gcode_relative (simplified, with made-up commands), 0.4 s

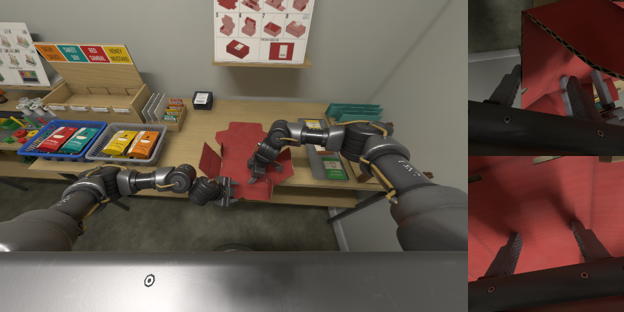R 494 -81 867, 2 24 -97, -100 8 0, 70. L 399 -6 885, 33 -53 -78, 90 -7 42, 61. Base. Head 0 54. Camera 120 1 1533, 59 0 -81, 0 -100 0

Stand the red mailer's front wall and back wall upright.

T1 G91 G1 X0.0 Y0.0 Z0.0 A0.0 B0.0 C0.0 S70.5
T2 G91 G1 X37.6 Y-3.3 Z12.1 A11.2 B14.5 C4.2 S59.9
